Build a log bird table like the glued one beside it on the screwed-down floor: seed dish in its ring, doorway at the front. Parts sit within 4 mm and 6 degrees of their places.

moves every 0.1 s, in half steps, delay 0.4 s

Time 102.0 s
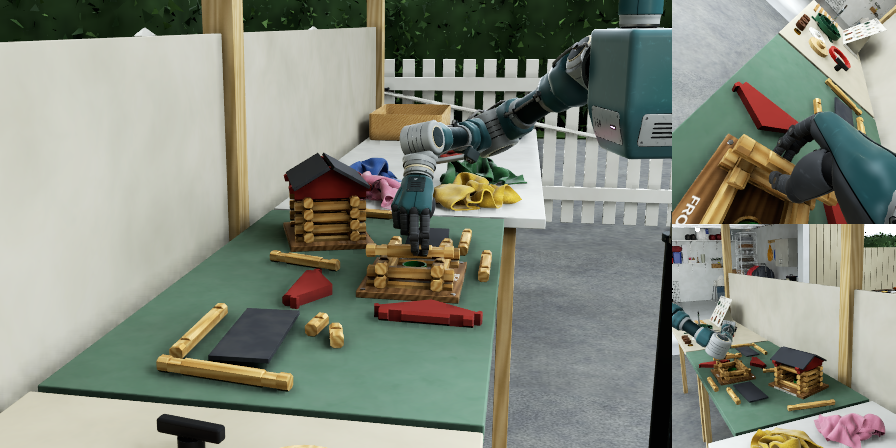C513 R539605647500600500478500402017t515531624i524562626m507563625r490543556l478542551e590562738

R504504503
R504506504503502501500
R504508504
R504508503
R503510501
R502510499
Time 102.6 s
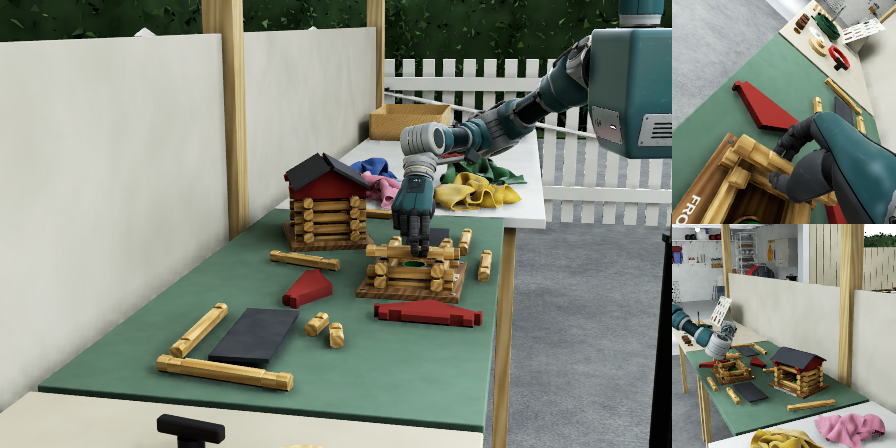C513 R540606647500600500478500403017t515531624i524562626m507563625r490543556l478542551e590562738

R501510497
R503508496
R504510498
R502508499
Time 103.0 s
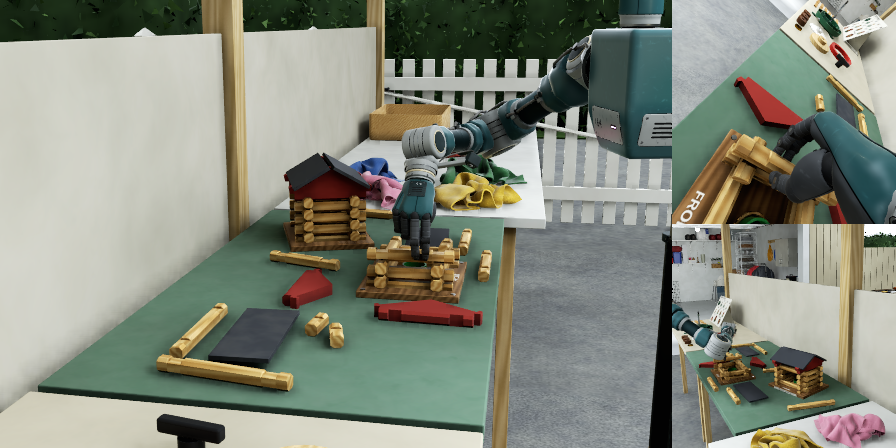C513 R540608648499600501477500403017t515531624i524562626m507563625r490543556l478542551e591562739

R502504499
hold
hold
R502502499t501511497i499494498m500495498
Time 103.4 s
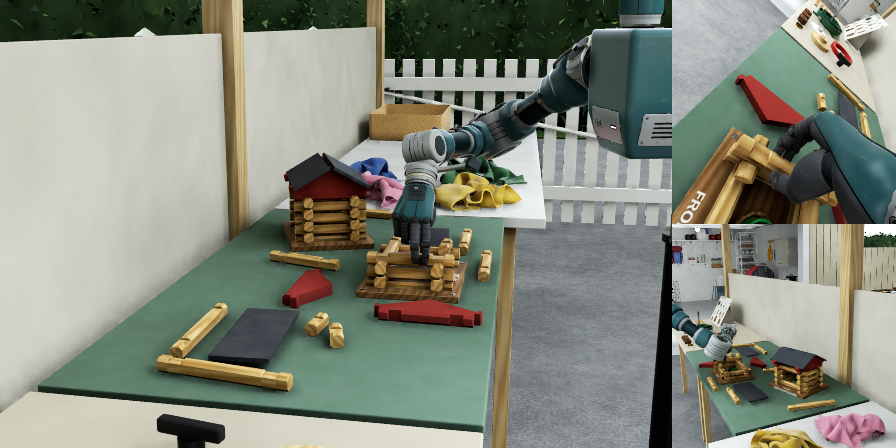C513 R540610648499600500477500403016t516531624i524562625m507563625r490543556l478542551e591563738

R502500499t499500500i500499500m500499500
Rt500499500i500501500m500501500
R502500499t500499500i500502500m500502500
Rt500499500i500502500m500502500
Rt500498500i500503500m500503500
Rt500494500i500507500m500506500r500500503l500499502
R501496497r500499504l501498505
R503484496t500497500r500498507l500499504
R504468500i499501500
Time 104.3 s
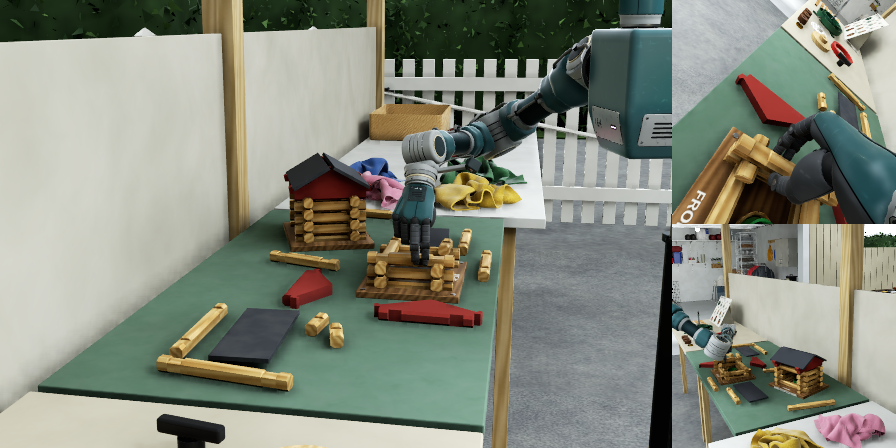C513 R540610648499600501477500403022t515528625i524565626m507565626r490543556l478542551e591563738

R512454525500494500500m499500500r500501503l500500502
R522450554500484500500r500500502
R535464585500468500500r500500502
R544486603500454500500l501500502
